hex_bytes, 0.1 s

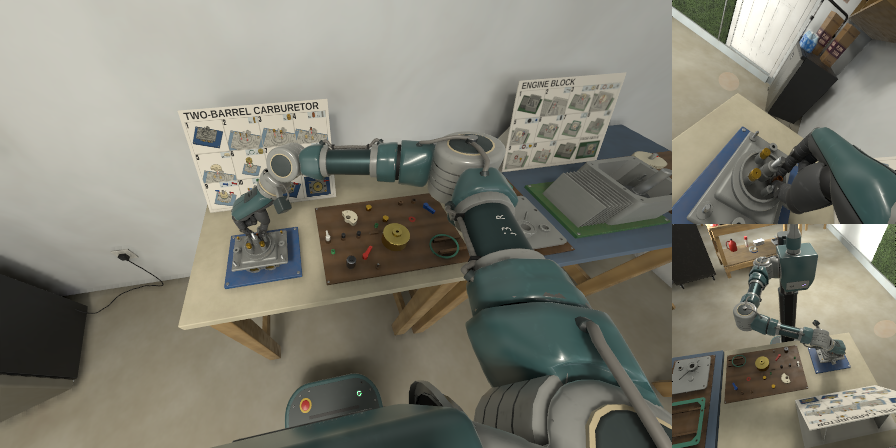R -206 472 334, -5 100 -8, -98 -6 -18, 0, tips 16 36 124, 16 55 125, 7 45 63, -10 43 56, -22 41 51. Base. Head -10 52. Camera 555, 0 79 61, 100 0 0

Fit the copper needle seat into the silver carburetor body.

800800800800800800FFF800800800800800800800800800800800800800800800800800800800800
